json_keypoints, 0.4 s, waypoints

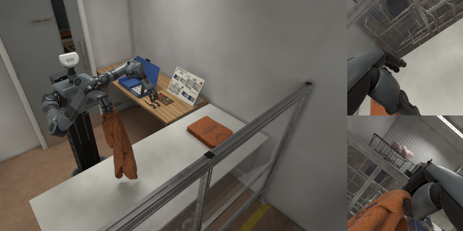R 659 -118 1452, 57 0 -83, 83 0 57, 0, tips 19 43 121, 25 59 125, 6 59 127, -13 49 121. L 521 298 1284, 0 0 -100, -100 0 0, 96, tips 17 13 122, 29 -106 123, 6 -107 125, -18 -107 121. Base. Camera 1585 -662 2195, -51 61 -60, 75 66 2
{"right": {"points": [591.6, -118.3, 1551.1, 651.2, -117.9, 1446.4, 667.7, -117.8, 1457.7], "thumb": [18.5, 43.3, 120.7], "index": [24.6, 58.9, 125.2], "middle": [5.6, 59.0, 126.7], "ring": [-12.8, 49.4, 120.6]}, "left": {"points": [521.3, 298.6, 1403.6, 463.0, 298.5, 1283.7, 579.0, 298.4, 1283.4], "thumb": [16.9, 12.7, 122.0], "index": [29.1, -106.0, 123.5], "middle": [5.6, -106.9, 124.6], "ring": [-18.0, -107.0, 121.0]}, "base": [0.0, 0.0, 0.000]}

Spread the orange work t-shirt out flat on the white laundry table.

{"right": {"points": [591.7, -118.2, 1587.8, 651.3, -117.6, 1483.2, 667.8, -117.6, 1494.5], "thumb": [21.6, 67.7, 108.5], "index": [22.5, 37.3, 115.5], "middle": [5.6, 43.8, 119.3], "ring": [-12.9, 50.1, 120.6]}, "left": {"points": [521.1, 298.6, 1441.1, 463.0, 298.4, 1321.2, 579.0, 298.3, 1321.0]}}
